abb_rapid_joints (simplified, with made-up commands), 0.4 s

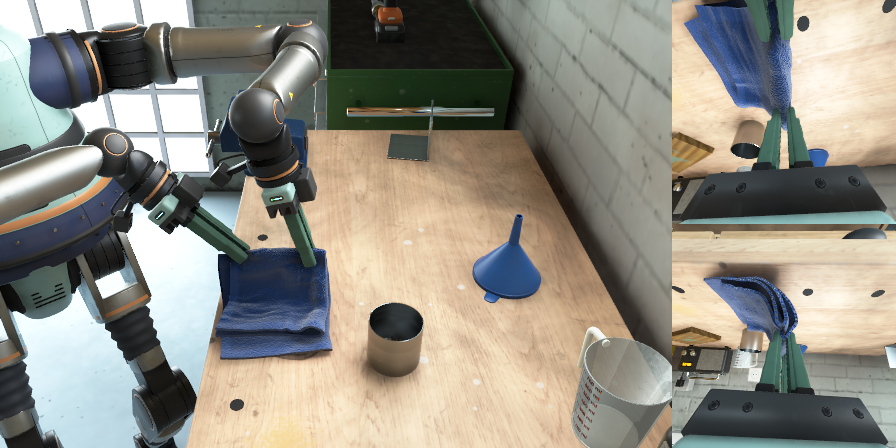R joints 85 -7 -92 96 -135 64 -114, 403 227 94, 47 54 -70, -74 67 2, 6. L joints 96 55 -91 105 78 -95 97, 473 303 96, 18 20 -96, -74 67 0, 8. Torso joints 337. Camera 1048 -87 652, -64 49 -58, 60 80 0
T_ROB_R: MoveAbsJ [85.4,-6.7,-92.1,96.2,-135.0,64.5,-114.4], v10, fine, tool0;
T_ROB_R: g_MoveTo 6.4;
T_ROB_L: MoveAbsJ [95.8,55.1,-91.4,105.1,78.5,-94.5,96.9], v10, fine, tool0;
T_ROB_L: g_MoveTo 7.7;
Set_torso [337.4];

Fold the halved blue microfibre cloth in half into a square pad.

T_ROB_R: MoveAbsJ [90.1,-1.3,-87.8,97.4,-128.0,65.3,-118.9], v200, fine, tool0;
T_ROB_R: g_MoveTo 4.8;
T_ROB_L: MoveAbsJ [99.3,46.2,-88.7,95.6,81.0,-99.1,94.0], v200, fine, tool0;
T_ROB_L: g_MoveTo 5.0;
